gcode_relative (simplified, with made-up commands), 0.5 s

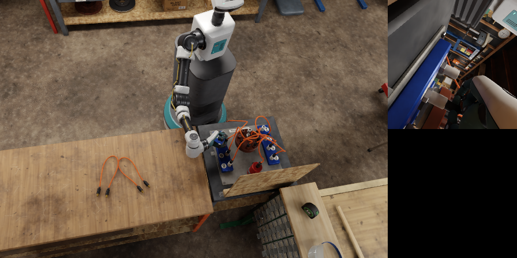R 600 -206 943, 59 78 -20, -80 60 3, 0, tips 17 39 105, 18 63 107, 7 45 62, -10 43 56, -22 42 51. Base. Camera 1023 -812 2387, -35 29 -89, 47 88 10

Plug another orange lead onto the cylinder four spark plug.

G91 G1 X-0.1 Y0.3 Z1.9 A0.0 B0.0 C0.0 S0.0
M100 (thumb) -1.3 0.1 -0.7
